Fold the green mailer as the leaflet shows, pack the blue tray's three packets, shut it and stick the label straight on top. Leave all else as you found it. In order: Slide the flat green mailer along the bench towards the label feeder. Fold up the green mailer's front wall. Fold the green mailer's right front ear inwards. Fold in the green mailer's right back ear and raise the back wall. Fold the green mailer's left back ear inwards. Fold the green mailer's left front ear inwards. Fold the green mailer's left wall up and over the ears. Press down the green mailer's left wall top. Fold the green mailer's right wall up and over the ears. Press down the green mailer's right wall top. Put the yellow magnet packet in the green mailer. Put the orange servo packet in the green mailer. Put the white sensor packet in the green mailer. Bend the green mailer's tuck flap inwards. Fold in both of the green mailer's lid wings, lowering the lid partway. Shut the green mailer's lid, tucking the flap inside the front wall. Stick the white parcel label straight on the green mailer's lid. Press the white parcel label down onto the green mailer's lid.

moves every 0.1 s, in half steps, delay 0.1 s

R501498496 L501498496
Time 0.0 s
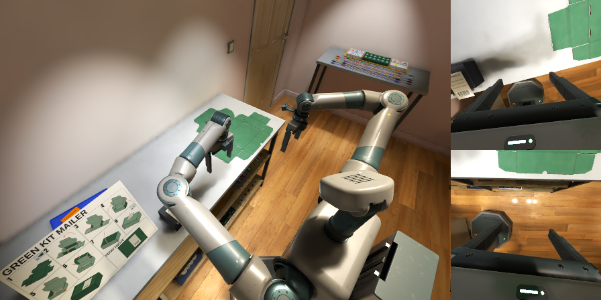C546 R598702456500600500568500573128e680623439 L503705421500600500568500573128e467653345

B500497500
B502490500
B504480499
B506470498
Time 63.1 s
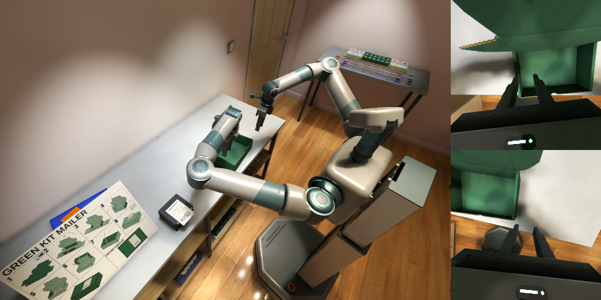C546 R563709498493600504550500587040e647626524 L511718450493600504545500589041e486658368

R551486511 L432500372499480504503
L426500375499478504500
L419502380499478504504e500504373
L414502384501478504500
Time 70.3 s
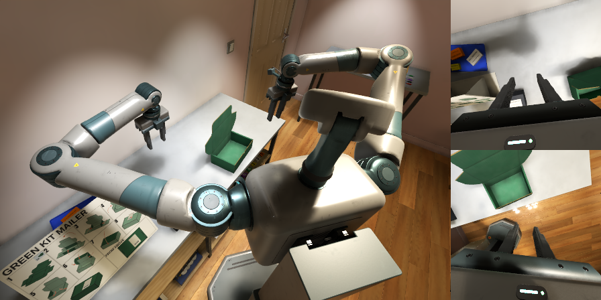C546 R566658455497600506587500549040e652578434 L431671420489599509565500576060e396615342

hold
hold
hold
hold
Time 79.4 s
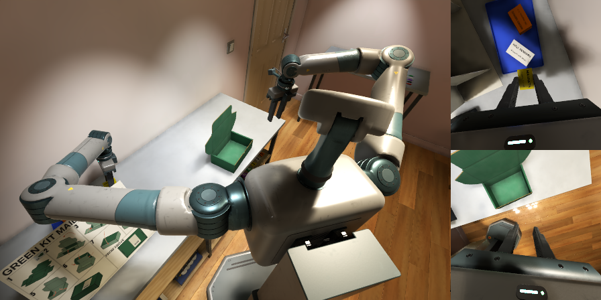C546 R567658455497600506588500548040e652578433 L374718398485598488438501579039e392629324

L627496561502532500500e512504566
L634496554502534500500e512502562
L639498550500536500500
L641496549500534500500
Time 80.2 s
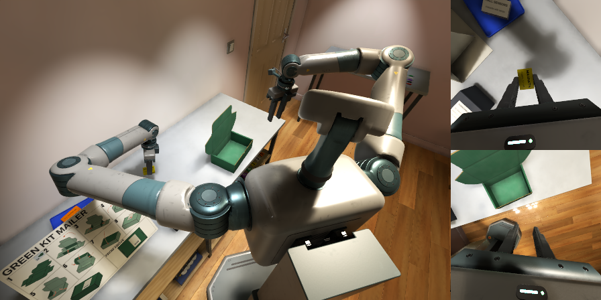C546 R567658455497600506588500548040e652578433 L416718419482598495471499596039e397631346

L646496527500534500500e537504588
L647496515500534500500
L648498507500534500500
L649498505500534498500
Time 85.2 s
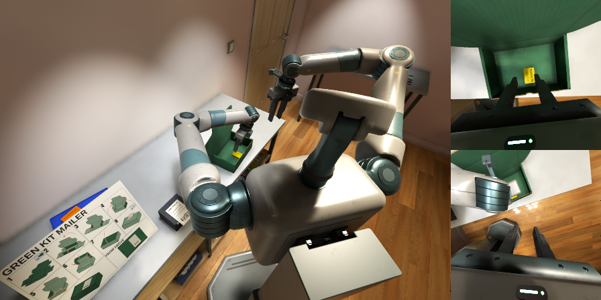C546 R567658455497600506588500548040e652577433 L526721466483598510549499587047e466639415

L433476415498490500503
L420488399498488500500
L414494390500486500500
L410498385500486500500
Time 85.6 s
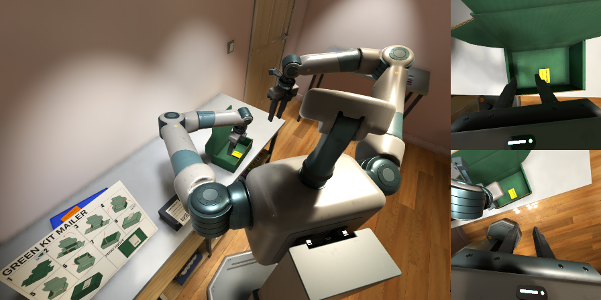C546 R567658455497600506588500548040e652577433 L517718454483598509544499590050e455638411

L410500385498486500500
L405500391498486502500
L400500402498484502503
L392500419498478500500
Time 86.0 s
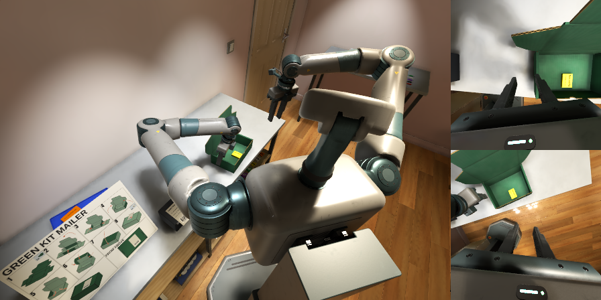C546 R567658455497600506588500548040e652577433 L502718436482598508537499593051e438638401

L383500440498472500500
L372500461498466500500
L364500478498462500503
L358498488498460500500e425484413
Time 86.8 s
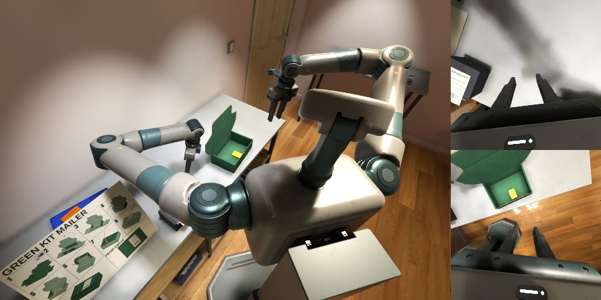C546 R567658455497600506588500548040e652578433 L459718425481598500499500600056e410635372

L358498492500462500504
L359498486500460502500
L362498478500460502500
L363498468500460502500
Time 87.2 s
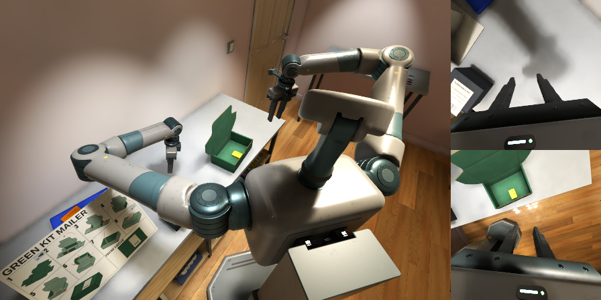C546 R567658455497600506588500548040e652578433 L436718424482598495477500597060e402633359

L366498460502462502503
L367496454502462502500e475490430
L367496450502462502500e478488435
L368496448500460500500e482488439
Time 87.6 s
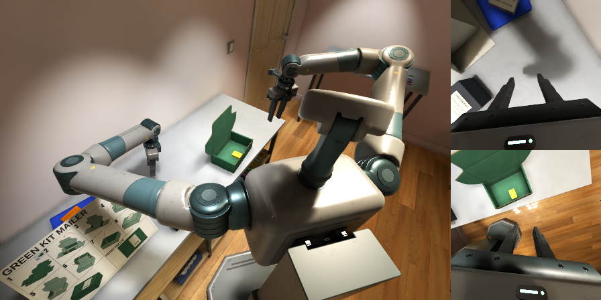C546 R567658455497600506588500548040e652578433 L413718417483598492456500590063e397632346

L368498448500460500503e485490446
L370498449500460500500
L370498447500462502500
L373496439502464502500
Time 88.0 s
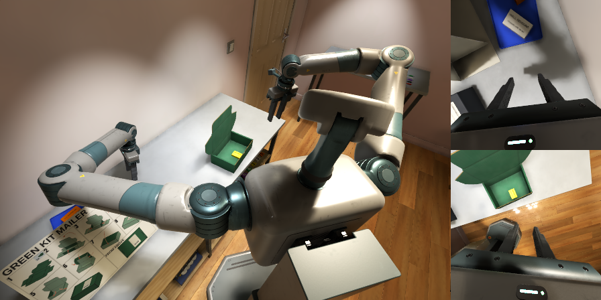C546 R567658455497600506588500548040e652578433 L388719408486598487434501575066e394630334

L378498432502468502500
L383498422502474502500
L388498415501480504504
L393498409501482504500
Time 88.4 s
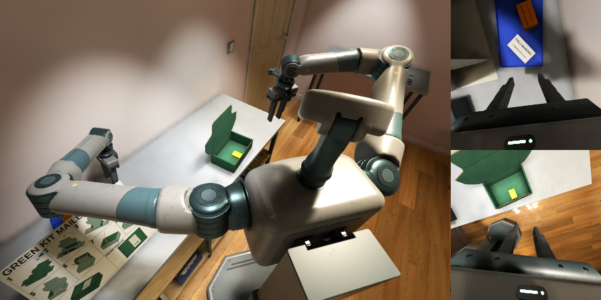C546 R567658455497600506588500548040e652578433 L371719398488598486424500565066e392630327

L395500406501484504505
L396500404502484502500
L396502402502484502500
L398510404501484504500
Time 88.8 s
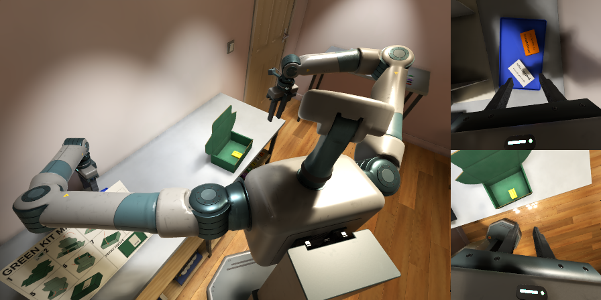C546 R567658455497600506588500548040e652578433 L351719381488598486417498556071e392629315

L401520408499484504503
L412534420499486504500
L426544432500488502500
L451546455502492502500
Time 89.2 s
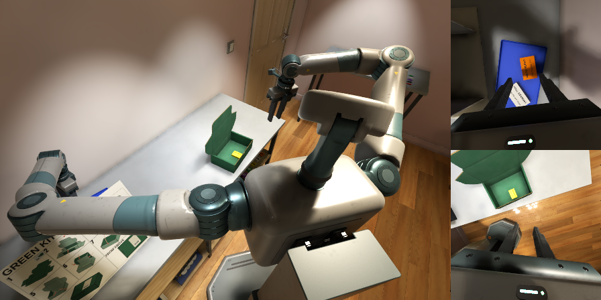C546 R567658455497600506588500548040e652578433 L337723368488598485413497550074e392629312

L475540475
L493526489
L501510494500500502503
hold
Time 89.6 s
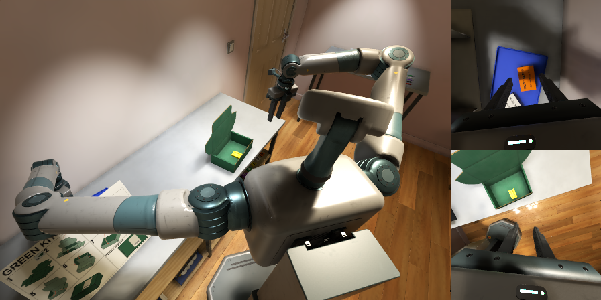C546 R567658455497600506588500548040e652578433 L332730364488598485412497547077e392632313

hold
hold
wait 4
L506496501
hold
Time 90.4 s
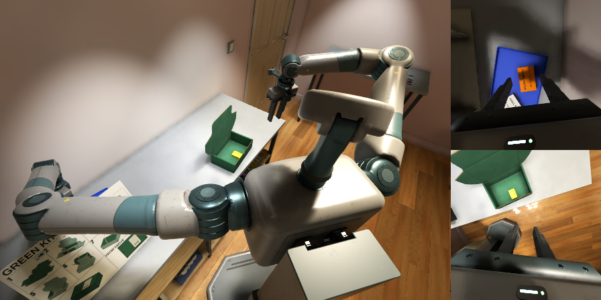C546 R567658455497600506588500548040e652578433 L332730364488598485412496547077e392632313

L506496501
hold
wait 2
L501522504501500504497e499504520
L501548510503502506500
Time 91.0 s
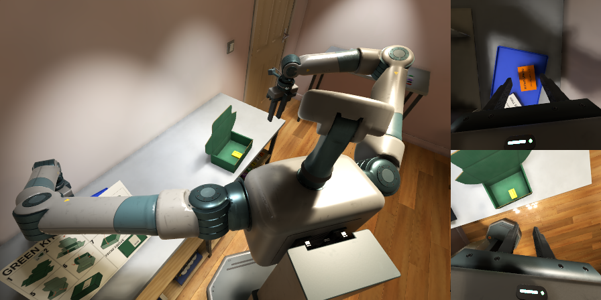C546 R567658455497600506588500548040e652578433 L332730364488598485412496547077e392632313

L500564512503502506497
L501562506503502504497
L502542500502500502497
L502520498502500500497
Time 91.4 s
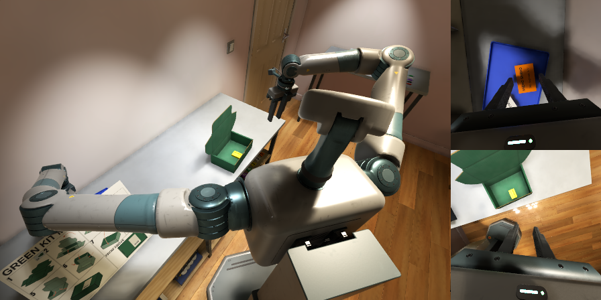C546 R567658455497600506588500548040e652578433 L332739366485598486413493548071e392634317

L502504498500500500497
L502496498500500500497
hold
L502496498500500500497
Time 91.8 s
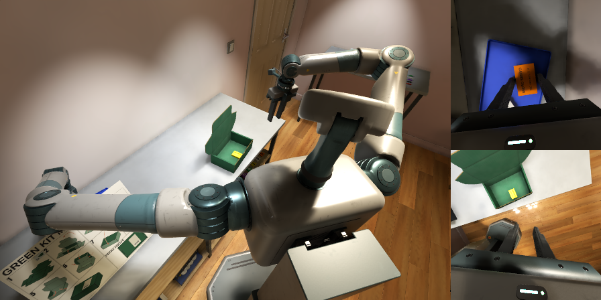C546 R567658455497600506588500548040e652578433 L332742366485598487413493548065e392635318

hold
L502498498500500500497
hold
L502496498500500500497
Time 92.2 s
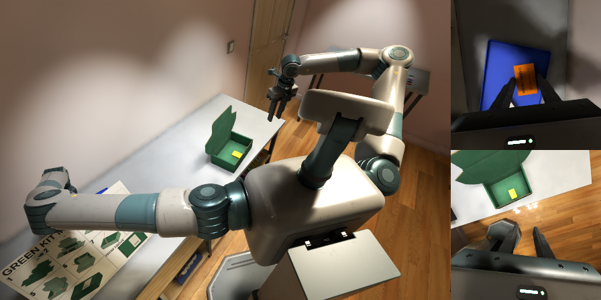C546 R567658455497600506588500548040e652578433 L332742366485598486413493548059e392636318

hold
L502496498500500500497
hold
L504496499500500500497
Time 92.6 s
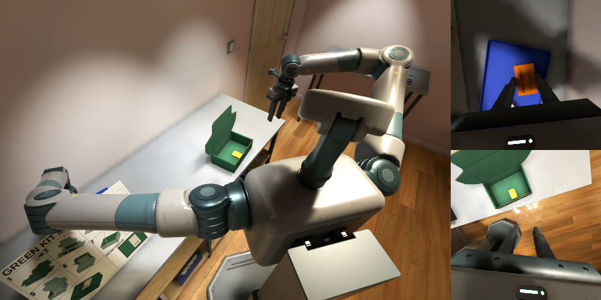C546 R567658455497600506588500548040e652578433 L332742366485598486413493548053e392635318

hold
L504494499
L502482498
L502466498
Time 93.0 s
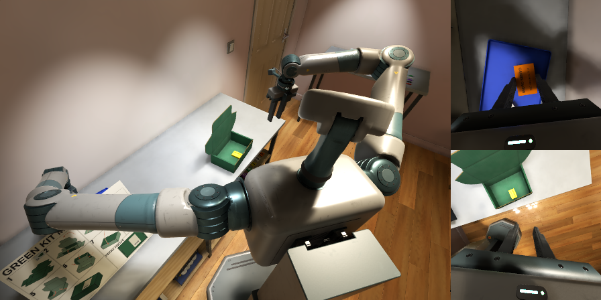C546 R567658455497600506588500548040e652578433 L332742366485598486413493548052e392635318

L502436498
L502418498
L502430498
hold
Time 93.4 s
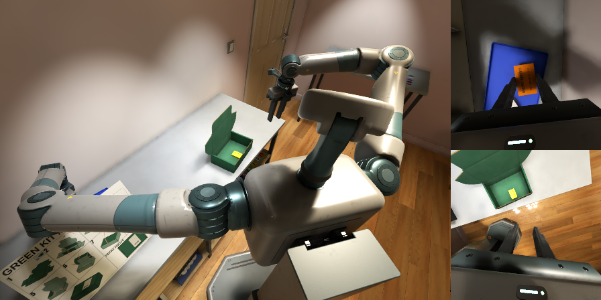C546 R567658455497600506588500548040e652578433 L332732366485598486413493548052e392631313

L502484498
hold
hold
hold
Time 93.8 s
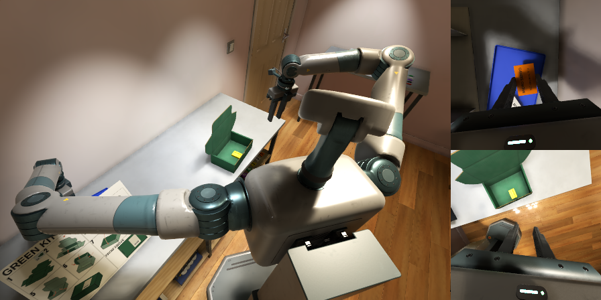C546 R567658455497600506588500548040e652578433 L332729366485598486413493548052e392631313

L531470522500504500500
L559444544500510500500
L584434567498514498500
L593444575498514498500
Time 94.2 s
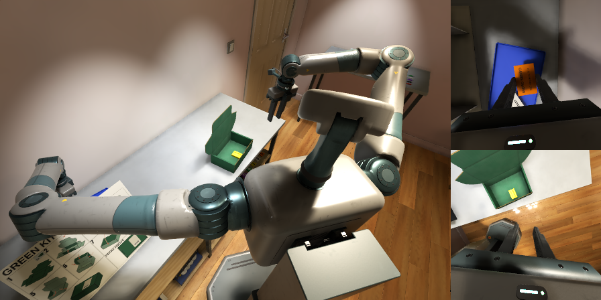C546 R567658455497600506588500548040e652578433 L335726368485598487414494550052e392630312

L600466582497514496500
L606482586497516496500
L609490589497516496500
L611492589497516496500e504502565
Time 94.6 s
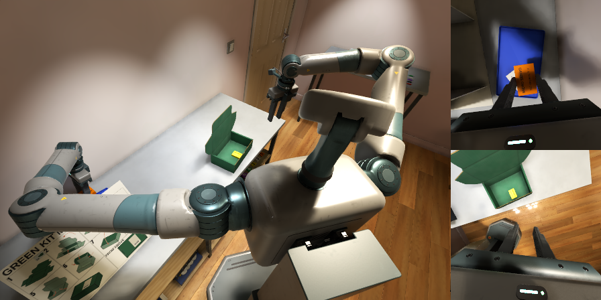C546 R567658455497600506588500548040e652578433 L351719382485598486418496557052e392629315

L613492589497516496500
L616494588499516496500
L619494580499520496500
L624496573498526498500
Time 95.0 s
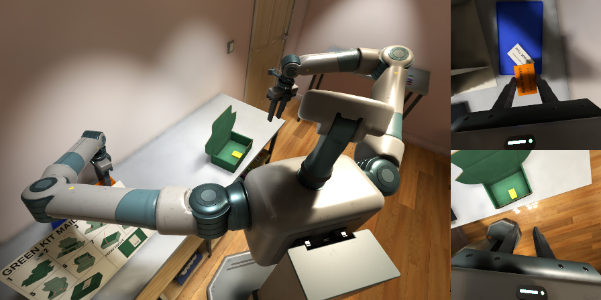C546 R567658455497600506588500548040e652578433 L371719399486598486424499565052e392629327

L629496561498532498500
L634498556500536498500
L635496550500538498500
L635496548500538500500e516502565
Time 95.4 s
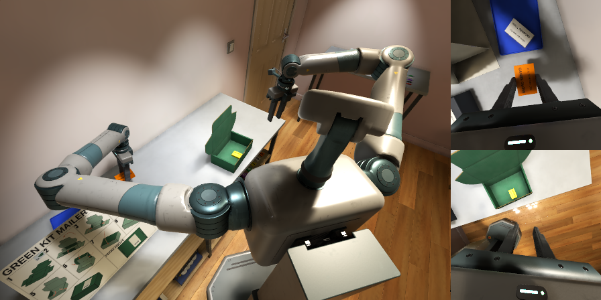C546 R567658455497600506588500548040e652578433 L389718408485598487435500576052e394630334

L637496548500540500500
L637498548500540500500
L637498546500540498500
L637498544500538498500
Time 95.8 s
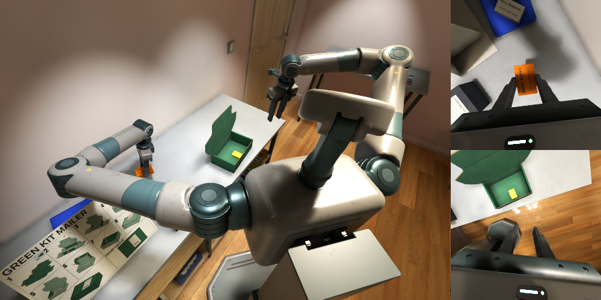C546 R567658455497600506588500548040e652577433 L411718417482598491454500589052e396631344

L638498536500538498500
L640498526500538500500e536508581
L643498517500538500500
L644496509500538500500
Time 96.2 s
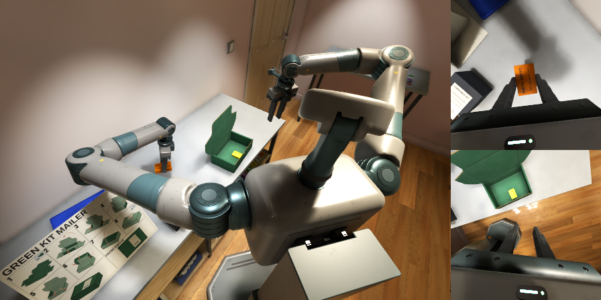C546 R567658455497600506588500548040e652577433 L433719424481598495474500597052e401633357

L645498503500538498500
L645498501500538498500
L645498501500538498500
L645498503500538500500e567510591
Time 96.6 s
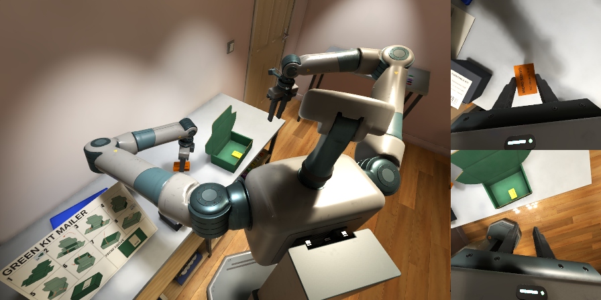C546 R567658455497600506588500548040e652578433 L460718425481598500499500600052e410636373

L645498503500538500500
L641498504500538500500
L630498511500534500500
L612498523500530498500
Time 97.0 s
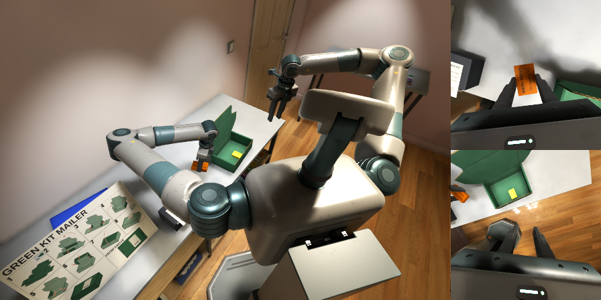C546 R567658455497600506588500548040e652578433 L480718426481598504518500598052e419637385

L591498544500524498500
L576498568500518498500
L566498593500514500500
L564498613500512500500
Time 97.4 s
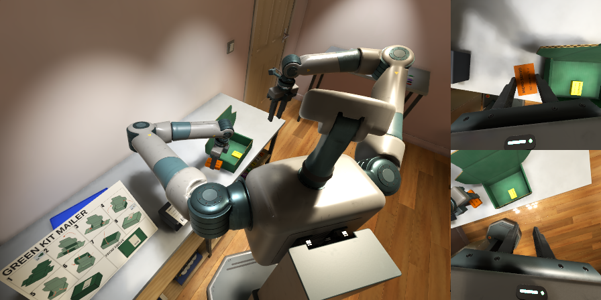C546 R567658455497600506588500548040e652578433 L497718433482598506533500595052e432638396

L563498623500512500500
L562496627502512498500
L560496627502512498500
L560496629502512500500
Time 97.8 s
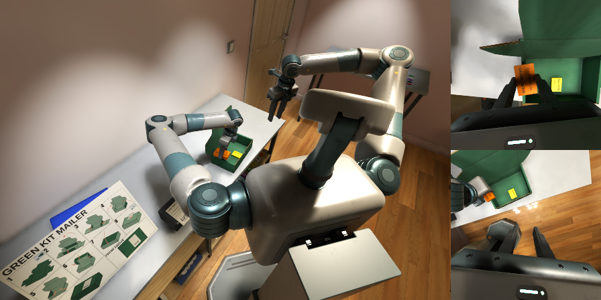C546 R567658455497600506588500548040e652577433 L507719452482598506539501592052e446638406

L560498629502512500500
L558498627502512500500
L550504609504512499500
L541514590504510499500
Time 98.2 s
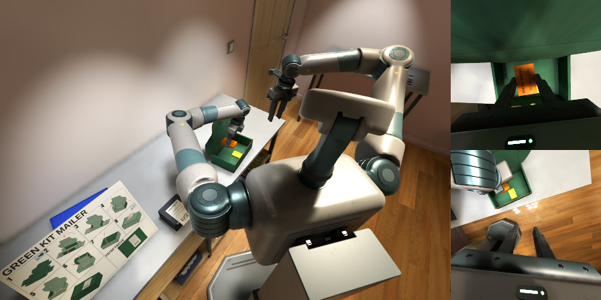C546 R567658455497600506588500548040e652577433 L517719474483598507545501589052e464638414

L526534562
L517554541504504501500
L505584521
L501604508
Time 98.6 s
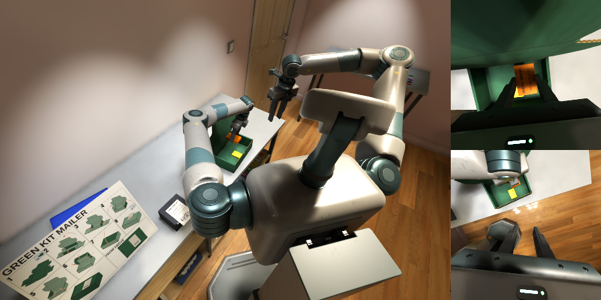C546 R567658455497600506588500548040e652577433 L523723486484598508549501587051e478640418

L498600500
L498578498
L498544498
L498520498500500500509
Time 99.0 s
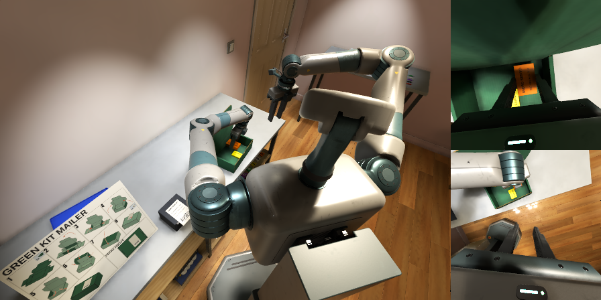C546 R567658455497600506588500548040e652577433 L524739488483598509549500587051e484649417

hold
hold
hold
hold
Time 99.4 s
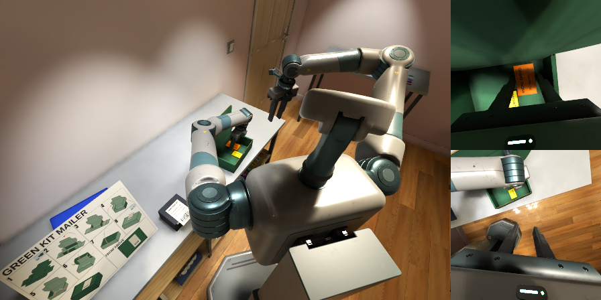C546 R567658455497600506588500548040e652577433 L524742488483598509549500587060e485651416

hold
hold
hold
L495498493
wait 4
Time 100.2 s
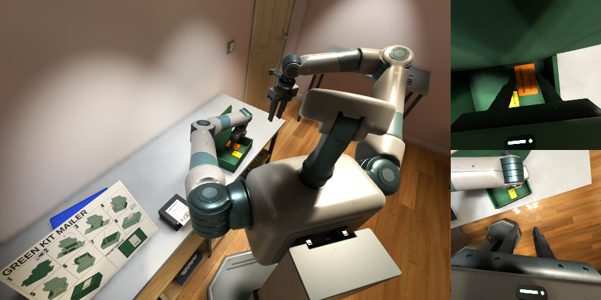C546 R567658455497600506588500548040e652577433 L523742487483598509549500587060e484651416

L498450498
L497406496
L493380489
L489390476
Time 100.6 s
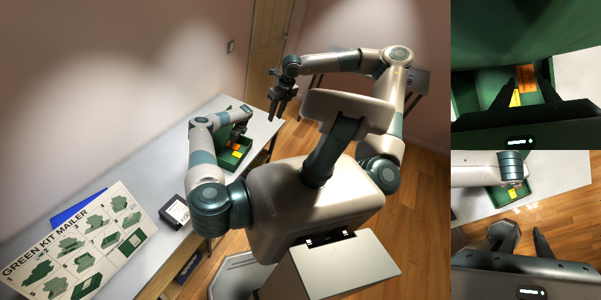C546 R567658455497600506588500548040e652577433 L523734488483598510549500587060e482648417

L483414461500498500500
L473438444500494500500
L460462418500492500500
L450480393500490500500
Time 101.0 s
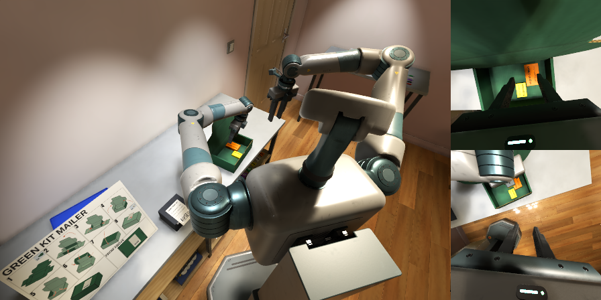C546 R567658455497600506588500548040e652577433 L520720481483598510548499588060e473638417

L442490375498490500500
L437496367498488500500
L435498362498488500500
L435500362498488500503
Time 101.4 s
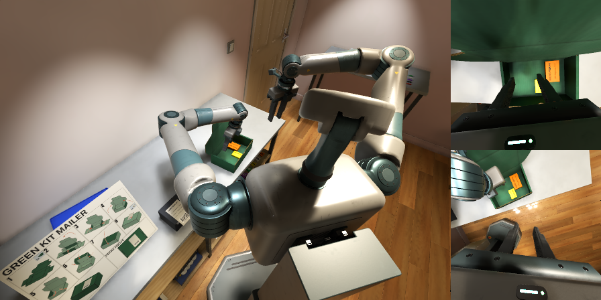C546 R567658455497600506588500548040e652578433 L510718459482598509542499591060e451637409

L436500360498488500500
L433500364498488500500
L430500376498488500500
L421500393498486500500
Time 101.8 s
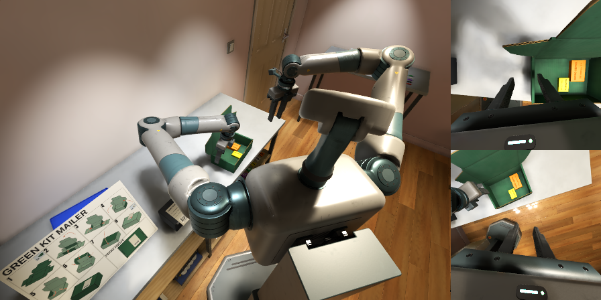C546 R567658455497600506588500548040e652578433 L499718438482598508536499593063e435637399

L408502417498476500500
L395502442498464500503
L378500464498454500500
L365500480498448500500
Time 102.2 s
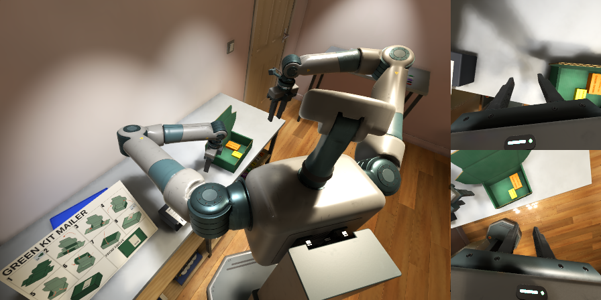C546 R567658455497600506588500548040e652578433 L483718427482598505520499598067e421637386

L356498489498446500500e427486414
L354498493498444500500e434482417
L352498493500444502500
L354498493500446502503
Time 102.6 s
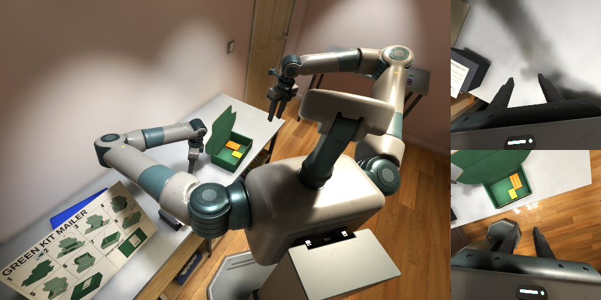C546 R567658455497600506588500548040e652578433 L459718425482598498488500599066e409635371

L354498491500446502500
L354498489500446500500
L357498481500446500500
L358498473502448502500
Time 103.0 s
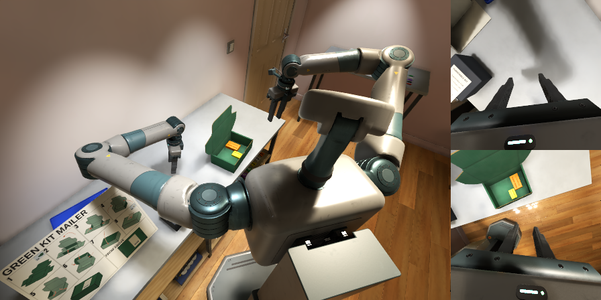C546 R567658455497600506588500548040e652578433 L438719424483598493462500593070e403634362

L362498462502448502500
L363496454502450502503e473486432
L363496450500450502500
L364496448500450500503
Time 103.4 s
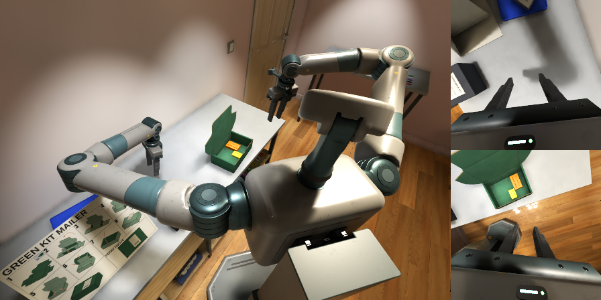C546 R567658455497600506588500548040e652578433 L415719418485598488437500577072e398633349

L364498448500450500500
L366498446500450500500
L366498444500450502500
L371498441500450502500
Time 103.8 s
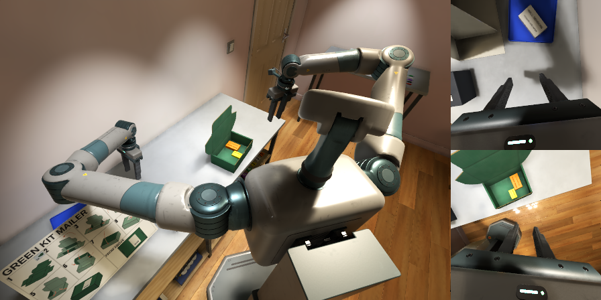C546 R567658455497600506588500548040e652578433 L392719410490598484417501556074e395631338

L378498428500452502500
L388500417500456502503
L398510404500458502500
L406522401502460502500
